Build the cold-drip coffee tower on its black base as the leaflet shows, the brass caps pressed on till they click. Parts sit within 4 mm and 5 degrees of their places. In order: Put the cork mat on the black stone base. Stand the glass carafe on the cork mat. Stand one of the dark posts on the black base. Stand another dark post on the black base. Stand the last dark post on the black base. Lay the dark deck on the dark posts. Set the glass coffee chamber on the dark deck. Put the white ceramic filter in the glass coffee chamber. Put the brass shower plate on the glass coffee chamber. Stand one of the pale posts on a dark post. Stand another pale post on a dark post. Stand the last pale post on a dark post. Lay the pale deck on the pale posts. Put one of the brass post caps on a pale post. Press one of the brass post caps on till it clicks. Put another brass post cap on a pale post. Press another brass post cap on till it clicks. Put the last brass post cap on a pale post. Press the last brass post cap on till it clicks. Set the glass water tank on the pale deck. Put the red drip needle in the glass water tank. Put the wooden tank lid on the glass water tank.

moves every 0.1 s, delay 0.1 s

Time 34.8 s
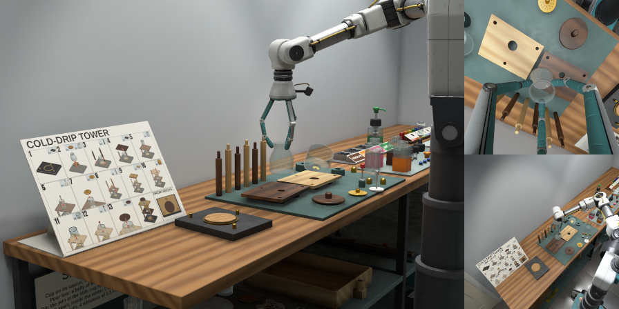C511 R536588752500600500441500419047t500472699i525515699m472517699e624483756

R485501446
R487502455
R489501466e481503494
R490500471e484500495
R487500465
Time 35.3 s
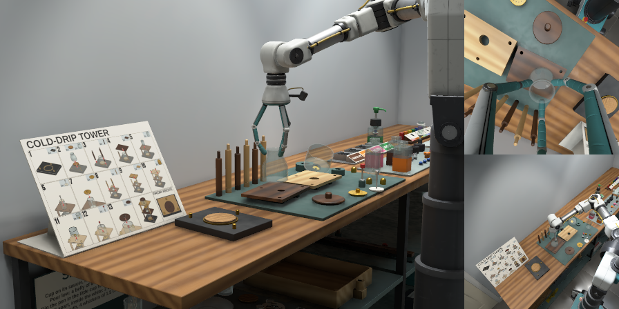C511 R530589731500600500441500419047t500472699i525515699m473517699e614485753

R483503455
R477502447
R473502443
R471502442e457506478
R469502442e456505475
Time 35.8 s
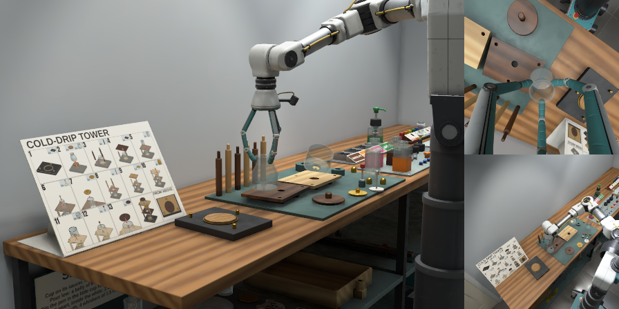C511 R520591711500600500441500419047t500472699i525515699m473517699e601487748

R468502443e456506472
R467503444e457509469
R465502445e458509466
R464502446e458509462
R463502447e459508459
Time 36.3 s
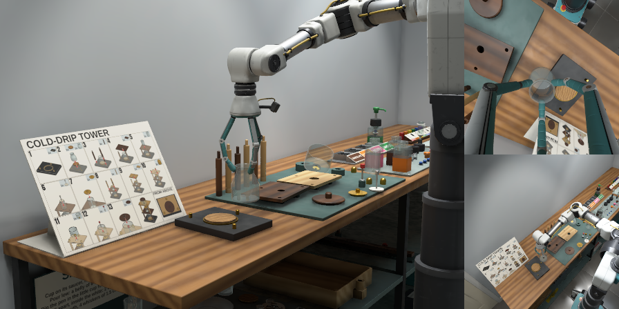C511 R505592686500600500441500419047t500472699i525515699m473517699e580490734

R464502450
R468503458
R475503467
R485501481
R494499491
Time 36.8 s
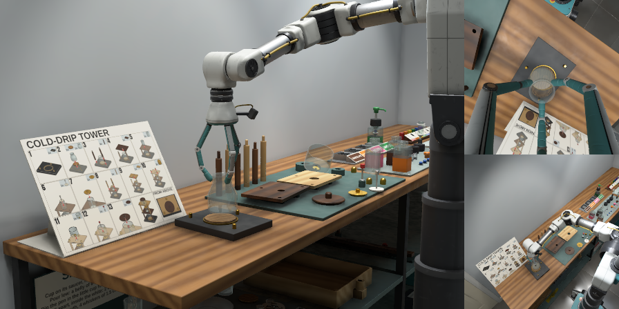C511 R490594667501600500441500419047t500472699i525515699m473517699e564494717

hold
hold
Rt500516496i474488492
hold
R501499499
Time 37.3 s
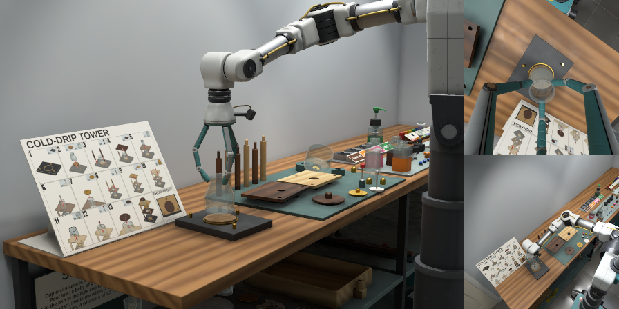C511 R490594666500600500441500419047t500472698i525516699m472517699e563495715

R501500500
hold
hold
hold
R501503499
R501508500
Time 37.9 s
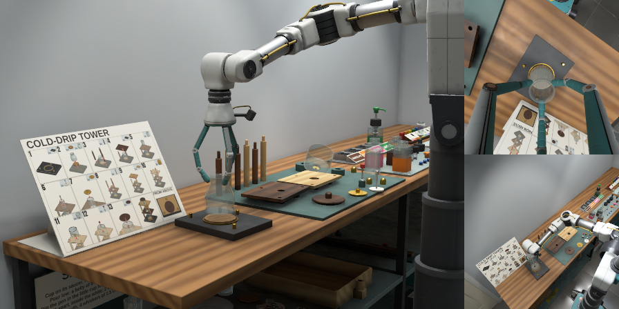C511 R490595666500600500441500419047t500472698i525516699m472516699e563495715

R501510500
R501509499
R501505498
hold
hold
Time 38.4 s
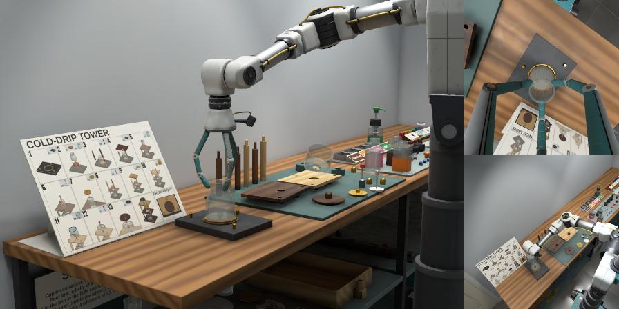C511 R490599667500600500441500419047t500471699i525516699m472516699e563497714

Ri475487492m526486491
hold
R500500499t500512497i481490494m520490494
Rt500504500i493497499m507496499
Rt500499500i500501500m499500500
Rt500499500i501501500m499500500
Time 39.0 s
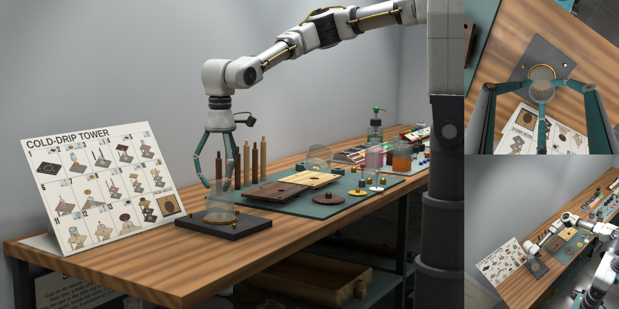C511 R490599667500600500441500419049t500470699i526516699m472517699e563497714

Rt500499500i501501500m498501500
Rt500498500i501501500m498501500
Rt500494500i506503500m495502500
Rt500491500i507504500m495503500
Ri506503500
hold
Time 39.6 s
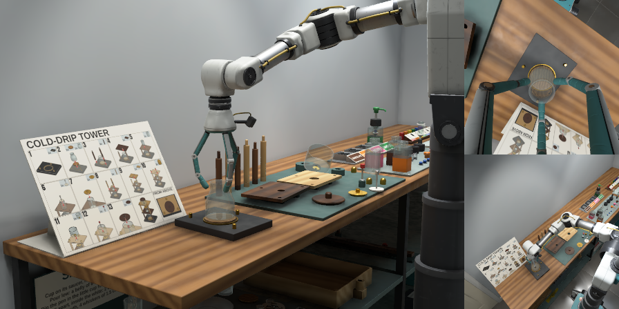C511 R490599667500600500441500419062t500463699i532519699m466519699e563497714

R501498498
R501493499i501500500
R501488499
R500485499
R501485498e498489501
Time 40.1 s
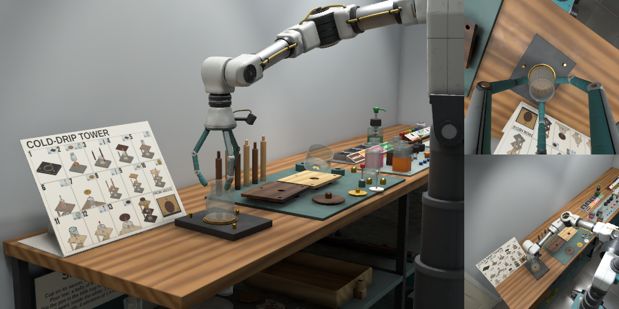C511 R490597667500600500441500419068t500460699i535520699m465521699e564497715

R501490499e498492500
Re499496500
hold
hold
R500489504500501500500t500505500i495497500m504497500
R500478510500503500500t500511500i491494500m509494500
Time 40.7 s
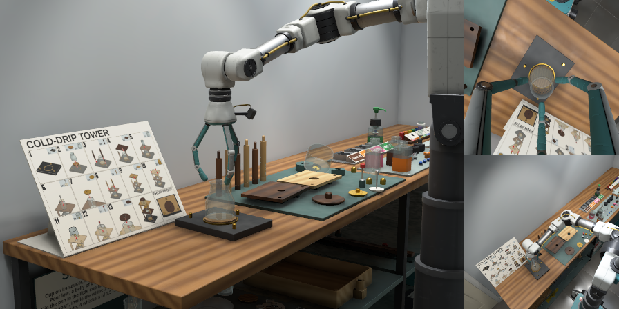C511 R490594667500600500441500419068t500460699i535520699m465521699e563494715

R499469523501506500500t500511500i490494500m510494500
R500467534501509500500t500511500i490494500m510494500
R499464543500511500500t500503500i495497499m504498499
R499463547500513500500t500509498i488493497m512493497
R499464549500513500500t500502500i498499500m502499500e516480520
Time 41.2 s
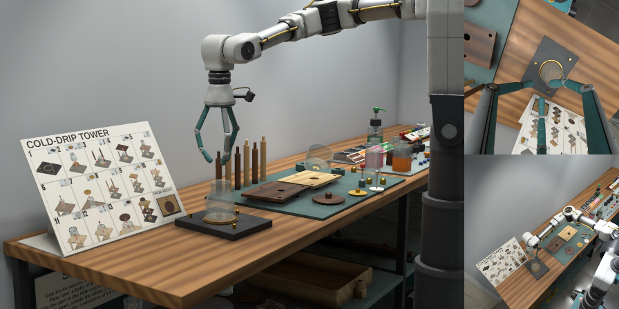C511 R489582678500600500433500425038t500475699i522512699m478513699e568487722

R499467550500514499500t500505499i494496499m506496499e515480517
R499477554500515499500t500498502i504502502m497502502
R499489557500515500500i503502501
R498503558500515500500
R498513558501515500500
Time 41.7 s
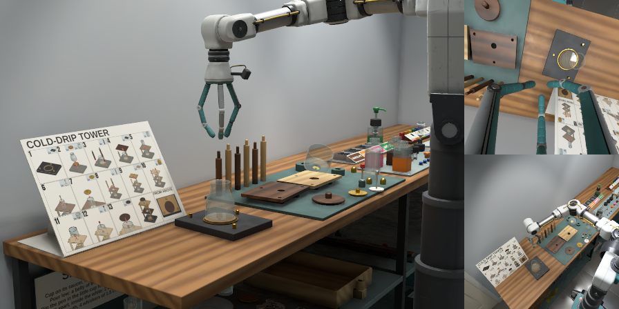C511 R489570702500600500419500442031t500477700i519511699m481511699e575481731

R498519556501516500500
R499521556501516500500e503512502
R499521555501515500500e501513499
R500520553501514500500e497513496
R499516545501512501500
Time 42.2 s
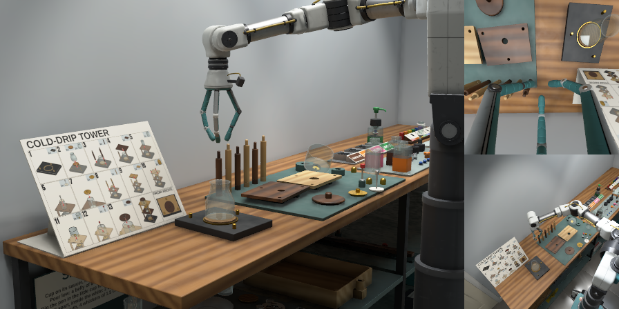C511 R488578729501600500407500463033t500477700i520511699m480511700e578486733

R499511534501509501500
R500506519
R501502507
R501499501500501500500
hold
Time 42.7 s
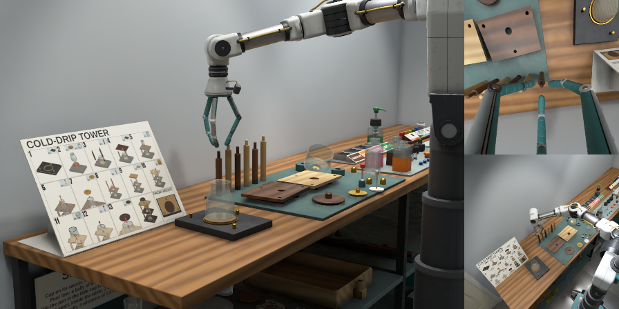C511 R487584743500600500403500475033t500477700i520511699m480511700e577489731

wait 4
R501498498
hold
R500498498
hold
hold
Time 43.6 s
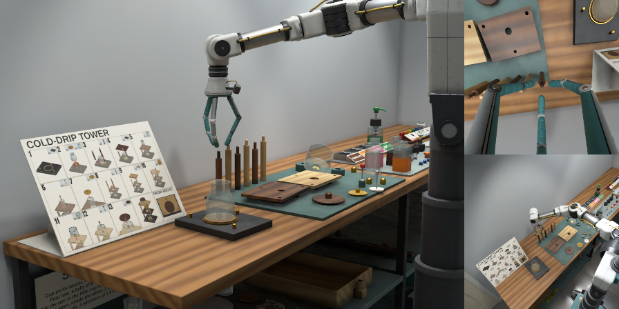C511 R487584744500600500403500476033t500477700i520511699m480511700e577489731

R501498498
hold
R502503498
R501513498501500500500
R501522498
R501527498
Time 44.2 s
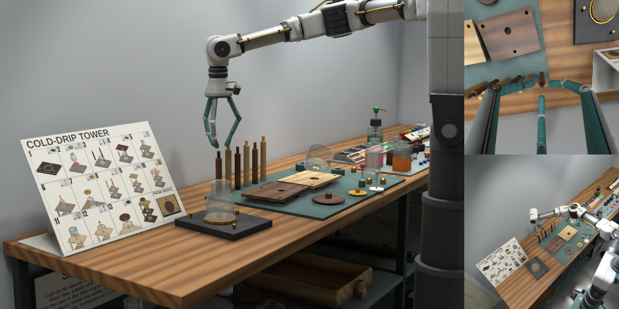C511 R487585743500600500403500476033t500477700i520511699m480511700e576490731

R501527498
R501525498
R501519499
R501510498
hold
